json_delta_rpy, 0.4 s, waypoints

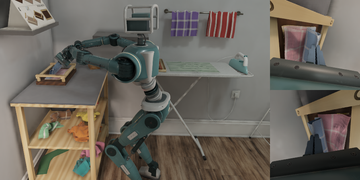R 756 -156 107, 68 22 -70, -67 -20 -72, 2. L 709 2 106, 69 22 -69, 66 21 72, 2. Base. Camera -397 1448 660, 27 -88 -39, -95 -31 3

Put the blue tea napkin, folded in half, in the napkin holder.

{"right": {"position": {"x": -17.4, "y": -6.2, "z": -15.4}, "rotation": {"roll": -1.2, "pitch": 2.8, "yaw": -0.1}, "grip": 0.00}, "left": {"position": {"x": -17.3, "y": -6.4, "z": -15.6}, "rotation": {"roll": -1.2, "pitch": 2.8, "yaw": -0.1}, "grip": 0.00}}
